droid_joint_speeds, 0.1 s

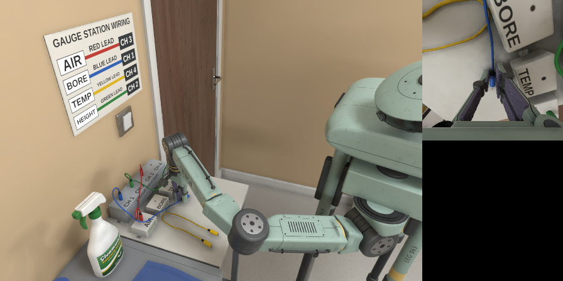R joints 44 96 76 70 -95 -104 76, 334 -599 20, -6 2 -100, -19 -98 0, 12. Torso joints 606. Base. Camera 933 -78 780, -70 -46 -54, -55 83 0

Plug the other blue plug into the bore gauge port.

[-0.22, 0.43, 0.20, 0.28, -0.26, 0.40, 0.24, 1.00, -0.004, 0.000, 0.000, 0.00]
